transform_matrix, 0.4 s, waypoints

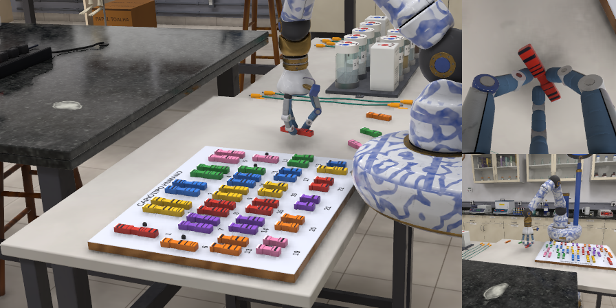R 439 -219 897, 0 -1 -100, 95 30 -1, 18, tips 0 -17 146, 16 9 146, -15 8 145. Base. Camera -136 1454 1506, 38 -85 -35, -92 -39 -5
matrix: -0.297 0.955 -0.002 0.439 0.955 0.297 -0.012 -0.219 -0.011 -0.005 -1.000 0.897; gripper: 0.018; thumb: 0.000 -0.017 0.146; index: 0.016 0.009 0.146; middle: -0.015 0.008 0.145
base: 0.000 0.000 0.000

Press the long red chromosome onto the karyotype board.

matrix: -0.359 0.933 0.003 0.474 0.933 0.359 -0.009 -0.071 -0.010 -0.001 -1.000 0.920; gripper: 0.004; thumb: 0.000 -0.015 0.145; index: 0.011 0.007 0.144; middle: -0.011 0.008 0.144
